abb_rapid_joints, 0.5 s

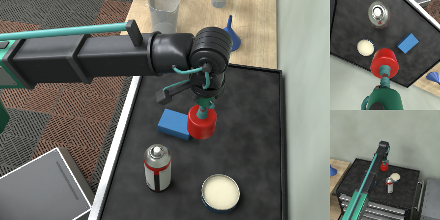R joints 49 107 135 135 0 -107 -49, 518 -541 1194, 0 0 -100, 0 100 0, 0. Torso joints 662. Camera 208 -851 1811, 33 48 -81, 82 -57 0
MoveAbsJ [49.2,107.5,134.9,134.9,0.1,-107.3,-49.1], vmax, fine, tool0;
g_MoveTo 0.0;
Set_torso [661.7];

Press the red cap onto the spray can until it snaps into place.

MoveAbsJ [55.3,110.1,104.0,104.0,0.0,-110.1,-55.3], vmax, fine, tool0;
